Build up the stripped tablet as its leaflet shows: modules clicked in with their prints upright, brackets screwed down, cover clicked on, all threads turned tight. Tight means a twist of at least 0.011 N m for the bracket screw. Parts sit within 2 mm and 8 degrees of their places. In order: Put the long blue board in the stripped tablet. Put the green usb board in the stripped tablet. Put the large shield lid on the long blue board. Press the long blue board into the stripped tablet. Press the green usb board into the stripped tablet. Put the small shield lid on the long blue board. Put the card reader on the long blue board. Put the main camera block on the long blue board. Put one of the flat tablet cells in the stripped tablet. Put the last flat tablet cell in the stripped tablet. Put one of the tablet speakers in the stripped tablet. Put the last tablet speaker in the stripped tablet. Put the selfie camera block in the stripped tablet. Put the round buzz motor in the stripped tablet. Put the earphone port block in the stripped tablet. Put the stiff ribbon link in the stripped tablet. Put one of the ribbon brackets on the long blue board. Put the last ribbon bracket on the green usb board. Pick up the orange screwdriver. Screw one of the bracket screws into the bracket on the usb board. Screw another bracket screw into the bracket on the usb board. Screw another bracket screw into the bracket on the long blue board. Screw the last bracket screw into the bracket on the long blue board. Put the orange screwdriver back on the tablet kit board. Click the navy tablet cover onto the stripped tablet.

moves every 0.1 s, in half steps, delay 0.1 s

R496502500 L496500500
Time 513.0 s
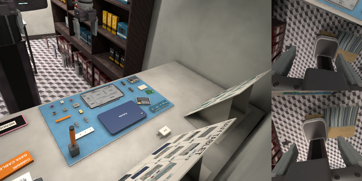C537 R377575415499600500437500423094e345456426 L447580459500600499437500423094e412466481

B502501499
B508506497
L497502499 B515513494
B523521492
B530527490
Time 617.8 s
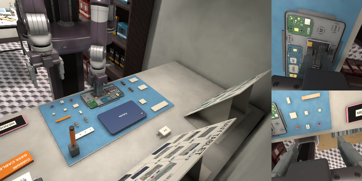C537 R424607389499600500424500435094e408485413 L471637413501600499435501576020e466515440

L497514502
L497518502
hold
hold
hold
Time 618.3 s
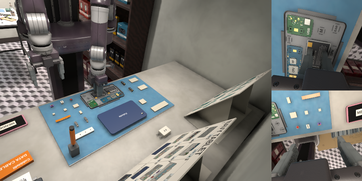C537 R424607389499600500424500435094e408485412 L471637413500600499435501576020e466516439

L498496501
L499476503500496500526
L505466508500476500500
L511470517501452497500
L520484527501428497500
L526496533500408500500
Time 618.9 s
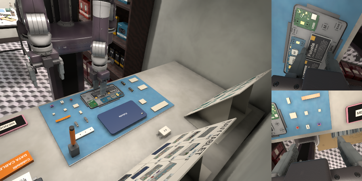C537 R424607389499600500424500435094e408485413 L473632415501600500422501562046e467511443

L529502534500400500500
L530502535502398499500
L530502535502398499500
L530502535499400498500
L530502535499398498500
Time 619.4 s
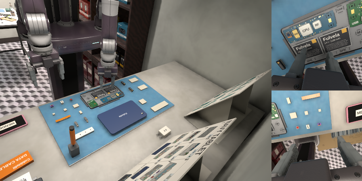C537 R424607389499600500424500435094e408485412 L482631424500600500403500475046e474508447

L529502534500398500500
L530504535502398499500
L529502534502398499500
L530502535502398499500
L530502535501400497500
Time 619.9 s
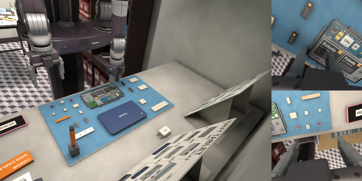C537 R424607389499600500424500435094e408485412 L491632434499600500467500406046e482507451

L530502535501400497500
L529502534499400498500
L522500526499418498500
L515500519502442499500
L507500510502470499500
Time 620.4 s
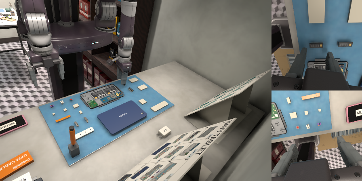C537 R424607389499600500424500435094e408485412 L499632443500600499554499416046e489507456

hold
hold
L496500500501500497500
hold
hold
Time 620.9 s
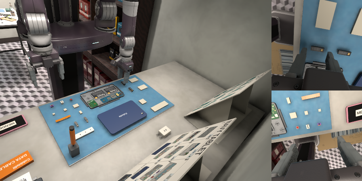C537 R424607389499600500424500435094e408485412 L501632445500600500565500424046e490507457

hold
L497512499500500500500
L499524498
L497522499
L497514499
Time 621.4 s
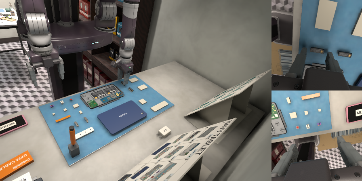C537 R424607389499600500424500435094e408485412 L501635444500600499565500424046e491509456

L497508499
L496504500
hold
L496500500500500500484
hold
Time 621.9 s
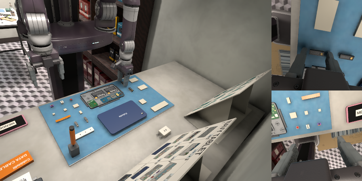C537 R424607389499600500424500435094e408485412 L501637444500600499565500424046e492511455

hold
hold
hold
L497500499501500497496
hold
hold
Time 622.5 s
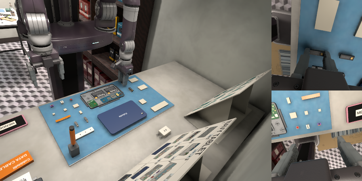C537 R424607389499600500424500435094e408485412 L501637444500600499565499424033e492511454

L497496499
L496482500
L492470498502506499500
L482472495500532500500
L472482490500560500500
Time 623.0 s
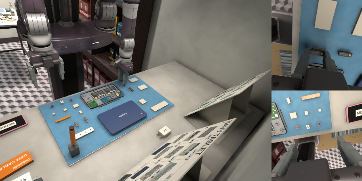C537 R424607389499600500424500435094e408485412 L500634444500600499564499423033e490508456

L466492484502578499500
L460498483502588499500e481508489
L458500482500592500500e481508489
Re513502491 L456500483500592500500e482508488
L459500484500592500500
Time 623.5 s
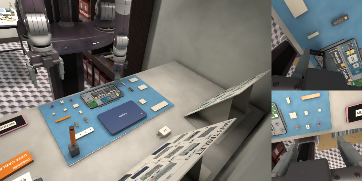C537 R424607389499600500424500435094e407486413 L492631440500600499495499400033e483506455

L460504483500590500500
L464510485500578500500
L472516490500562500500
L482520495500534500500
L491520497
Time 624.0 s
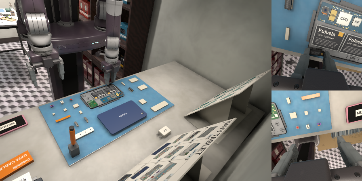C537 R424607389499600500424500435094e408485412 L483633436500600500427499432033e476508450

L494512499
hold
L496500500501500497500
hold
hold
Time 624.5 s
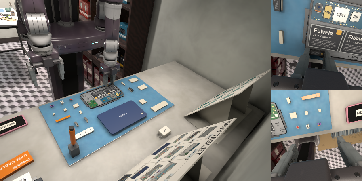C537 R424607389499600500424500435094e408485412 L482636435500600500424500435033e476510449

hold
L497506502
L497512502
L494512502
L494508502
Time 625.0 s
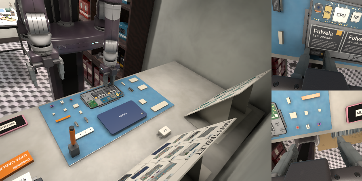C537 R424607389499600500424500435094e408485412 L482637435500600500424500435033e476511449

L496506500
hold
hold
L497504502500502500510
L497502502500502500505
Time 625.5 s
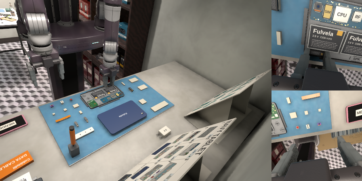C537 R424607389499600500424500435094e408485412 L482638435500600500424500435033e476512448

hold
hold
hold
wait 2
L497498502
L495492503
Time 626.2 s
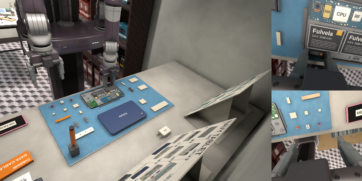C537 R424607389499600500424500435094e408485412 L482638435499600500424499436038e476512447

hold
L496498500
hold
L496500500499500498472
hold
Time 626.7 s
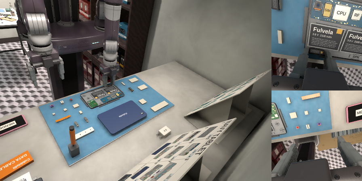C537 R424607389499600500424500435094e408485412 L481637436499600500423499436038e476511448

hold
L497500499
L497504499
L497510499
L496514500
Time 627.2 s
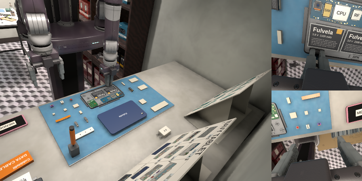C537 R424607389499600500424500435094e408485412 L481637436499600499423499436010e476511448

L496516500
L496518500
hold
hold
hold
L497496502e507502507
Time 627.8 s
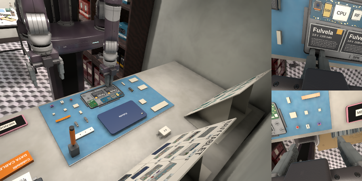C537 R423607389499600500424500435094e408485412 L481638436500600499424499436010e476512447

L500474500502494499536e505484523
L517464496502470499500e517478527
L534472494502440499500e534486519
L554488491502416499500e548502507
L566498488500404500500e556512502
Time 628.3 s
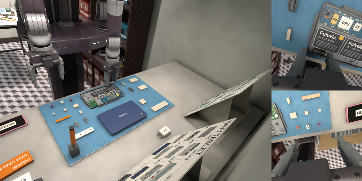C537 R423607389499600500424500435094e407485413 L486632435500600500441500420046e478507453

L569504489500398500500e558516501
Re511504495 L569504489501396497500e554520503
L564504489501398497500
L560502490501406497500
L546502494499428498500
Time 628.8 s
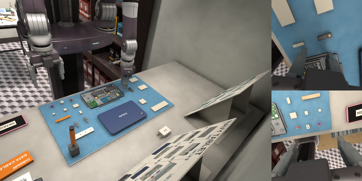C537 R424607389499600500424500435094e407485413 L505632432499600500531500405046e490510454

L530502495499452498500
L515502497501476497500
hold
L496500500
hold
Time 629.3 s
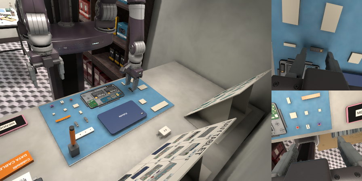C537 R424607389499600500424500435094e407485413 L513633431500600500566500425046e494511455

hold
hold
L497510499
L496520500
L496520500
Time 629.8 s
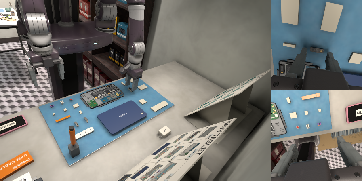C537 R424607389499600500424500435094e407485413 L513634431500600500565500424046e494512454

L497516499
hold
L497504502
hold
L496500500500500500484
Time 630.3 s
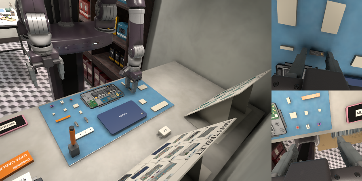C537 R424607389499600500424500435094e407485413 L513637431500600500565500424046e495515453

hold
L497500499
hold
L497500499500500500496
hold
hold
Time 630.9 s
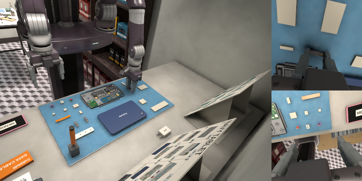C537 R424607389499600500424500435094e407485413 L513637431500600500565500424033e496515453

L497498502
L496494500
L493480500
L486466497500506500500
L459472491500534500500
L428486485500564500500
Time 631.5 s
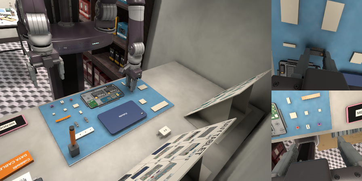C537 R424607389499600500424500435094e407485413 L512633431500600499564499423033e494511454

L409494481500582500500
L399498480501588502500
L395500478501592502500
L396502479500592500500
L396502479500592500500
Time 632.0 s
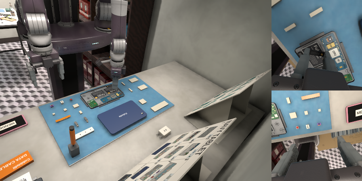C537 R423607389499600500424500435094e407485413 L489631425500600500495500400033e478509450

L398502478501588502500
L410510479501578502500
L430518484499564503500
L457522489499536503500
L482522498
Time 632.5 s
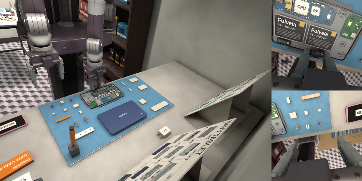C537 R423607389499600500424500435094e408485413 L465633420501600500428500431033e462511446

L494514502500502500500
hold
hold
L494508499500502500500
L494516499
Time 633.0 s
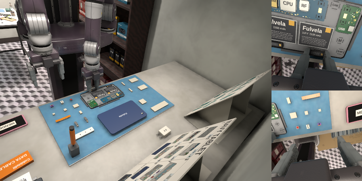C537 R424607389499600500424500435094e408485413 L463636419500600500424500435033e461513444

L496514500
hold
hold
L497502499499500498510
L497502499499502498505
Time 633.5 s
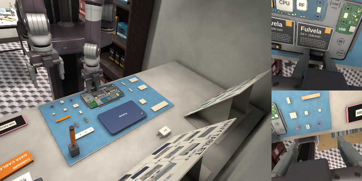C537 R424607389499600500424500435094e408485413 L463638419500600500423500436033e461515443

hold
hold
hold
hold
hold
L497496502
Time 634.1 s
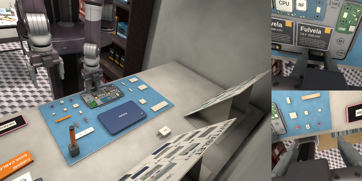C537 R424607389499600500424500435094e408485413 L462638419500600499423500436038e460515443

L495492503
hold
hold
hold
L496500500500498500472
hold
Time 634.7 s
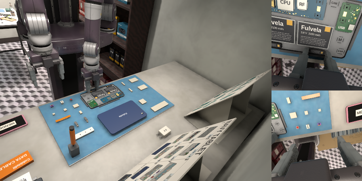C537 R424607389499600500424500435094e408485413 L462637420500600499423500436038e460514444

hold
hold
hold
hold
hold
hold
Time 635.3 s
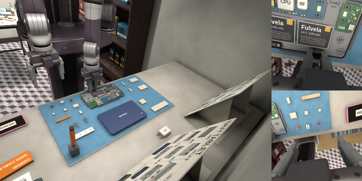C537 R424607389499600500424500435094e408485413 L462637420500600499423499436010e460514444

L498504501
L498510501
L496514500
L496516500
L496518500
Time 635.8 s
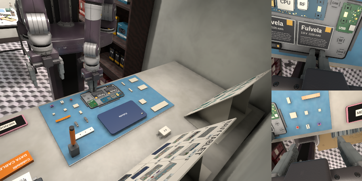C537 R424607389499600500424500435094e408485413 L462637420500600499423499436010e460515443

L496518500
hold
hold
R497520495500468500460 L496494500
R496540491500434500460 L500472500503504501504
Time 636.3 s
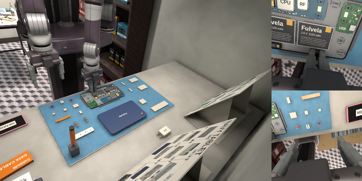C537 R424607389499600500426500433094e408486412 L462637420500600499423500436010e460515443

R495552489500414500460 L528456499502520499500
R496554491499406498461 L557456499500536500500
R496558493499402498500 L581464500500548500500
R495558492499402498500 L596470497500556500500
R495558489500402500500 L602472496502560499500
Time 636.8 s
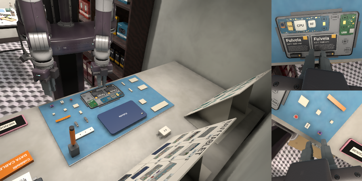C537 R423622386499600500502500400022e414495400 L477627419500600499408499461014e468507448

R493554490502406499500 L602474496501562497500
R493542493502428499500 L602474496501562497500
R496528493501452497500 L602472496501562497500
R498512497499476498500 L603472497501562497500
Re500508529 L603472497501560497500
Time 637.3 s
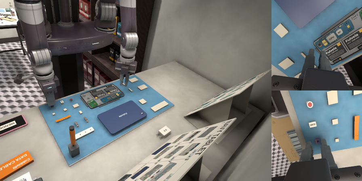C537 R423634384500600501564501423022e418506389 L506620418499600499402500519014e484504453

Re501506528 L603472497501560497500
R496500498500500500500e502506525 L602474496501560497500
L593478497501554497500
Re503506519 L578480499499546498500
Re502506522 L554484498499534498500
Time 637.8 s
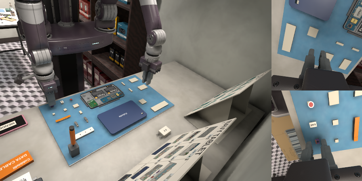C537 R423633384499600501565501424022e418507390 L533613418500600499425500566014e498506456

Re502506525 L532490498501520497500
Re502506525 L513496501501510497500
Re502506525 L501498502
Re502506525
Re502506525
Re502506525
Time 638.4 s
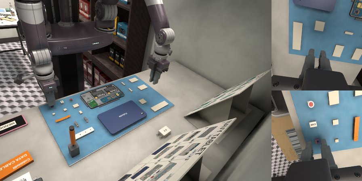C537 R423634384499600501565501424022e418507390 L540611418500600499435501576014e502507457

Re502506525
R498500501e504506524 L496500500
R500500500
Re504506524
Re500506526
Re500506526
Re499506527
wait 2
R497512499
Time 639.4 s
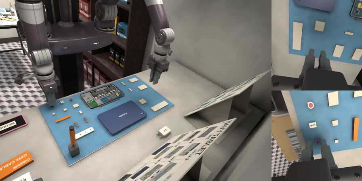C537 R423633384499600501565501424022e418507390 L540611418501600499435501576014e502507457

R497522499
R497522499
R497514499
R497508499
hold
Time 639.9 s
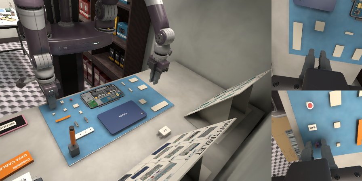C537 R423638384499600501565501424022e419511389 L540611418501600499435501576014e502507457

R497502499
hold
R496502498499500498486
hold
hold
hold
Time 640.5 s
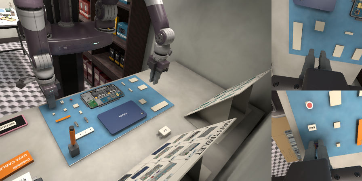C537 R423638384500600501565500424009e419511389 L540611418501600499435501576014e502507457

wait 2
R497500499
R497498499
R498488501
R501470502
R520468506
R555480515
R580492520
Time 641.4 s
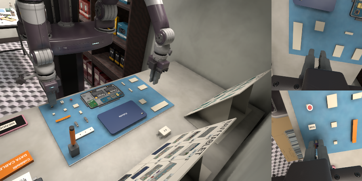C537 R426633385500600500565500424009e420506391 L539611418501600499435501576014e502507457

R589500523
R591504527
R595504529
R599500528
R601500527
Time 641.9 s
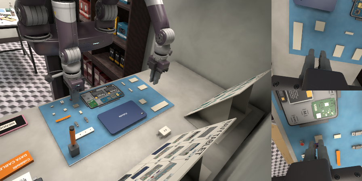C537 R450632390499600500565501424009e438506400 L540611418501600499435501576014e502507457

R597504525
R583510522
R560516516
R532522508
R509522503
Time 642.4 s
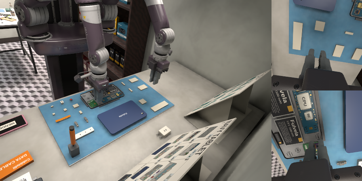C537 R474634396499600500565501424009e449511409 L540611418501600499435501576014e502507457

hold
R496504500
hold
R497500499500502500500
hold
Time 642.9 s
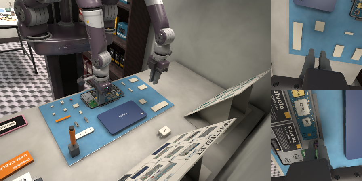C537 R476637397500600500565500424009e451514409 L540611418501600499435501576014e502507457

hold
R496508500
R497516502
R498512501
R497506499
